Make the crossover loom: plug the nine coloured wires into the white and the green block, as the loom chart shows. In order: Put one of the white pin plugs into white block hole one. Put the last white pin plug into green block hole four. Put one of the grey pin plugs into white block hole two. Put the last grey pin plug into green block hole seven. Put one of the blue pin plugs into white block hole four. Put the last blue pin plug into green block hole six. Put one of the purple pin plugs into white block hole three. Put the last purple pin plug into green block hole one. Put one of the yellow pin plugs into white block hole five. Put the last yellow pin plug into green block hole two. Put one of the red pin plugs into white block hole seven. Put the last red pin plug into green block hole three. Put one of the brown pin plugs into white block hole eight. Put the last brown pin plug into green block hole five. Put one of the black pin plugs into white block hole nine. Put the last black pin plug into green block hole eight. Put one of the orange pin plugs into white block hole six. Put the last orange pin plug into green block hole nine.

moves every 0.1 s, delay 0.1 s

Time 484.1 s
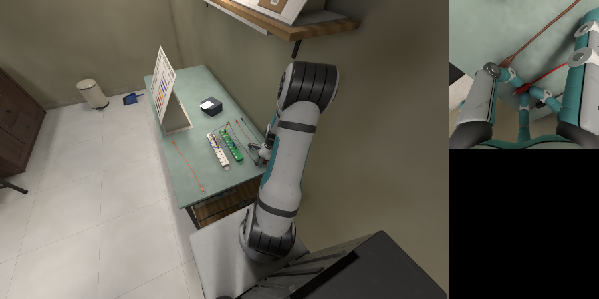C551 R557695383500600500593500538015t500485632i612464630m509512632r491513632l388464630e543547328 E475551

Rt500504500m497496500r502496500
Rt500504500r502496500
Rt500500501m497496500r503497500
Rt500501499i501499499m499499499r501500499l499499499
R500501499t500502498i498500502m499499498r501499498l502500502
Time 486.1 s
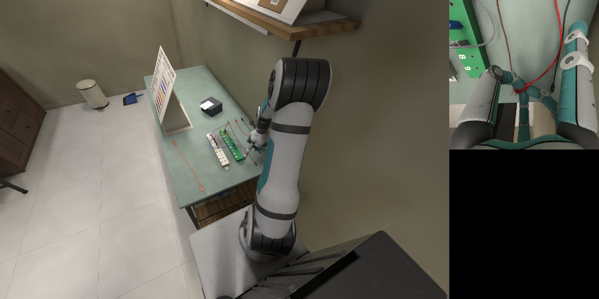C551 R544679396501600501576500435008t500488632i601467639m507510633r493510632l406470643e535544324 E475551

R482499502505523496500
R485502496505512495500
R486507493506506493500
R486510492506504492500
R490514494504502495500
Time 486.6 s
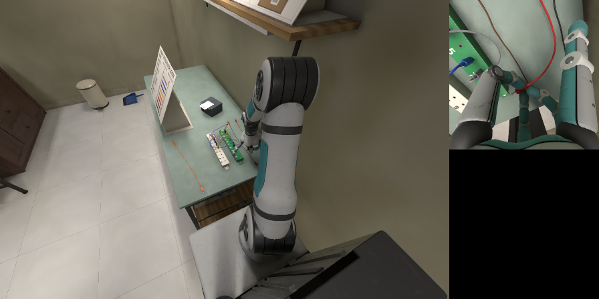C551 R535682395514599510557500418008t500488632i601467639m507510633r493510632l406470643e528542323 E475551

R497516498502501498500
R501510499
R501503499
hold
hold
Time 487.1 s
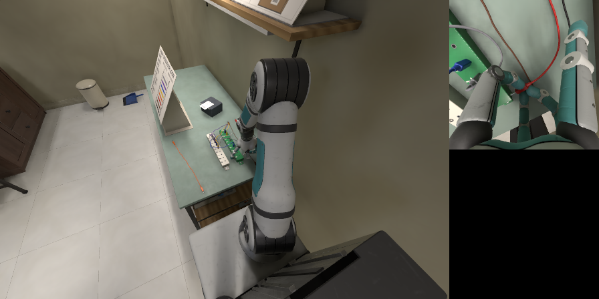C551 R534687394516598511556500417008t500488632i601467639m507510633r493510632l406470643e527544326 E475551

R499505499t500502499m499496498r502498499
R497510498i502500498m499497498r501498499l498499499
R496508497i503499497l496498498
R496505495i504499497m499499499r501499499l495498497
R496503495499500500500t500502499i506498495l494498496
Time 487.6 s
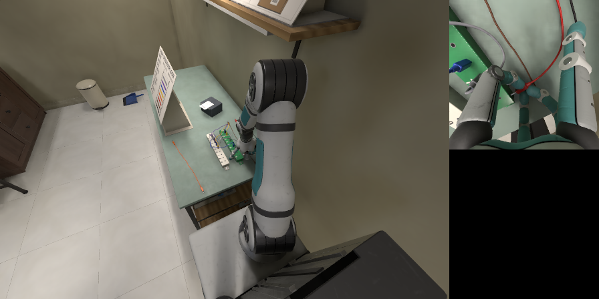C551 R532689394514598511556501417008t500488633i600467640m507510633r493510633l403468641e527545327 E475551

R497500496497500502500i506498495l495499497
R498496497495500505500i506498495r500498499l495499497
R498493497494500508500
R497492497494500510500l497500498
R496493496494500510500
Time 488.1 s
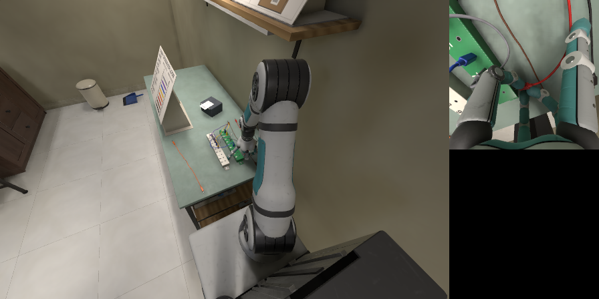C551 R531687392502600502556500417008t500488633i604466637m507510633r493510633l402468641e530545327 E475551

R495494496493500510500i504499496l493498495
R494495496493500511500
R495496496493500511500
R496497496494500510500
R496498495494500509500
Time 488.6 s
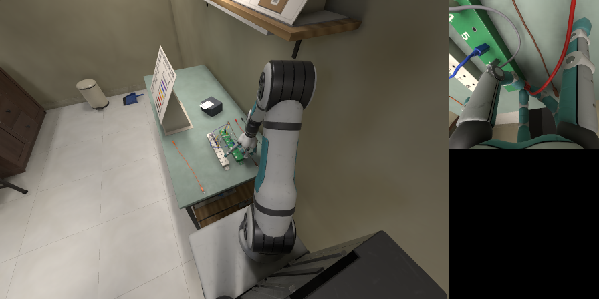C551 R527685390483598489556500417007t500489632i604467637m508510633r493509632l396466636e533547330 E475551

R496499496495500508500
R498499497497500505500
hold
R500499499
hold
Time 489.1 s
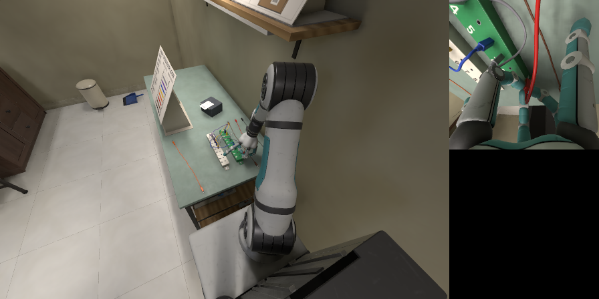C551 R526685388476596484556500417007t500489632i604467637m508510633r493509632l395466636e535548332 E475551

R500499500i505498496m498498498r501499499l499500499
R503494501t500504497i504499497m497496497r502498498l501501501
R506486502t500506495i501500499m495494495r504496496l505502504
R508477500501499498500t500507495i497501502m495493495r504496496l506502504
R511471497503498496500i495501503l506502504
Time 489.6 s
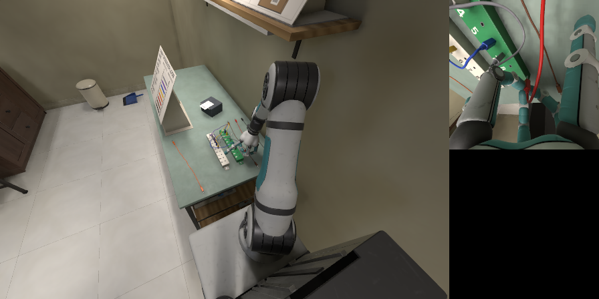C551 R528679389477596485556500417004t500490632i605466636m507510633r495506630l399467639e535546328 E475551

R517470494505497493500i494502504m495492494r502498498l507502504
R524472492507496490500t500507495i494502504m495491493r502498499l507502504
R526474491508495489500i493502504m495490493l507502504
R526473491507493490500t500508494i493502504m495489492r502498498l506502503
R524472489505490493500i494502503
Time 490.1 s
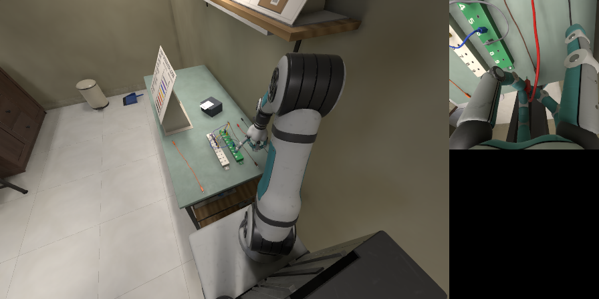C551 R541664386494600496564501423002t500490632i595469642m506511633r496504629l409470644e534536311 E475551

R522471488504488495500i495502503r503498498
R521470487503486497500i496501502
R519469486501485498500
R519468487500484499500t500507494
R518468487500483500500t500508494m495488491
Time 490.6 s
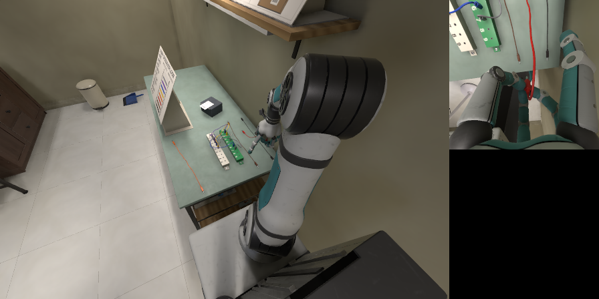C551 R552647379500600501582501443002t500490632i590471645m506511634r496504629l411471645e534531294 E475551

R518469486500483500500
R518469486499483499500
R517468487499482499500
R515469488500483500500
R507474491500485500500
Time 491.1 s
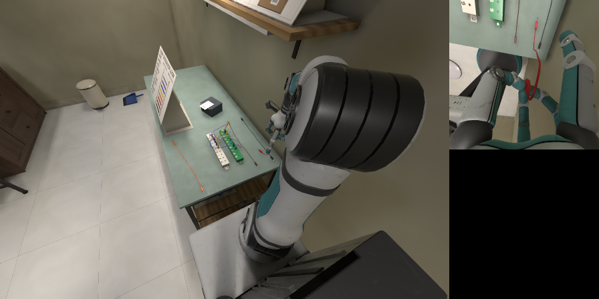C551 R561630372500600501596500474002t500490632i590471645m507511634r496504629l411471645e531530282 E475551

R498479495499486500500
R491486499499488500500
R485493500500490500500
R478495499500486500500
R472496496500480500500m496487491
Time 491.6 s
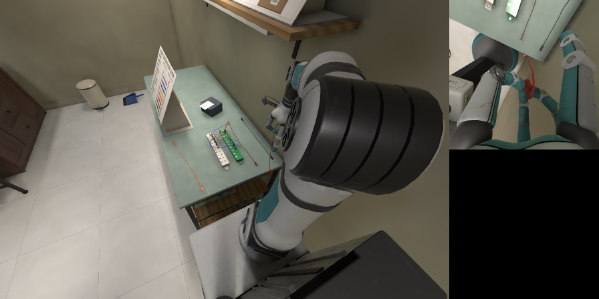C551 R555623371500600500600500499002t500490632i590471645m507511634r496504629l411471645e530529277 E475551

R469497495500476500500
R468498494500474500500
R468499493500473501500
R468498493500473501500
R468497494499474501500
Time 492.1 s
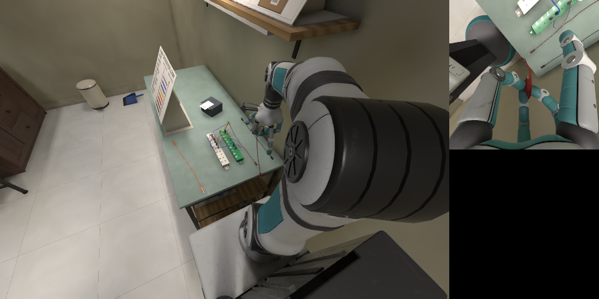C551 R537622367500600501588500548002t500490633i590471645m508510634r497504629l411471645e529530270 E475551

R468496494500475500500
R468495494500476500500
R468494494500477501500
R468494494500477501500
R468494494500477501500
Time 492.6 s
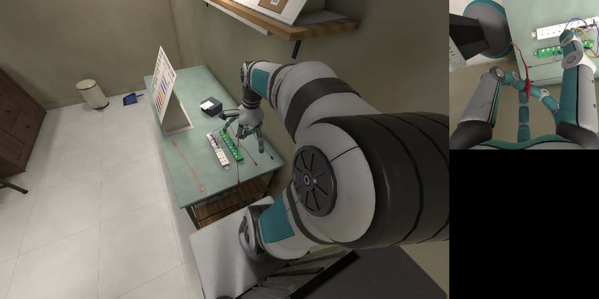C551 R519619364501600501557499582002t500490633i590471645m508510634r497504629l411471645e531530266 E475551

R468494494499478501500
R469495494499480501500m494488490
R472497495500484501500
R476499495500487501500
R478501494500490500500
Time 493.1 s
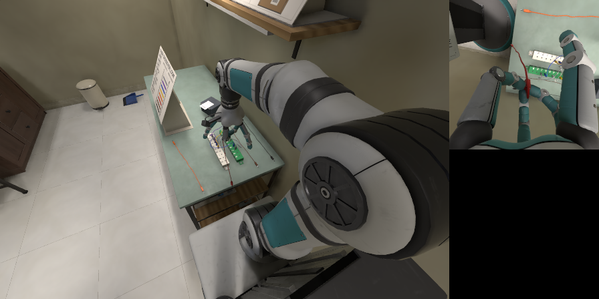C551 R502617361500600500525500597002t500490633i590471645m508510634r497504629l411471645e533530267 E475551

R479502494500492500500
R480503494500494501500
R481504494500495501500
R482504494500495501500
R485503496500496501500
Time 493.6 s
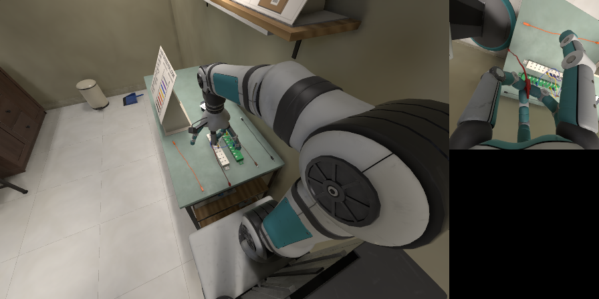C551 R491619357500600501512499599002t500490633i590471645m508510634r497504629l411471645e534530269 E475551

R492501498
R498500499499499500500
hold
hold
hold
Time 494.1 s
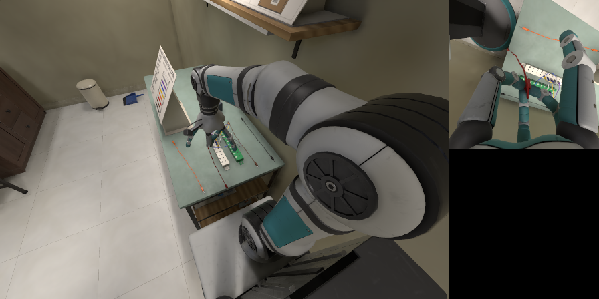C551 R488620357500600500510500599002t500490633i590471645m508510634r497504629l411471645e534530270 E475551

hold
Rt500508494m493488489
R502500501
hold
hold
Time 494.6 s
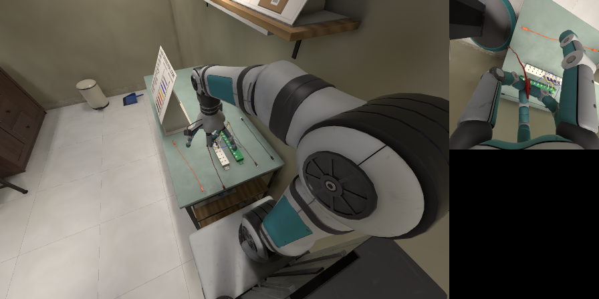C551 R488620357500600500510500599002t500490633i590471645m508510634r497504629l411471645e534530270 E475551

hold
hold
hold
hold
hold
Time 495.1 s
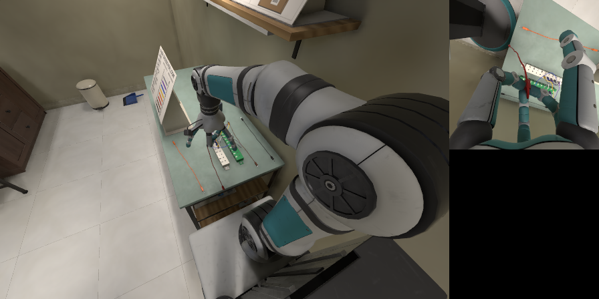C551 R488620357500600500510500599002t500490633i590471645m508510634r497504629l411471645e534530270 E475551

hold
R500491500
R498483499
R496480499
R494481500500501500500
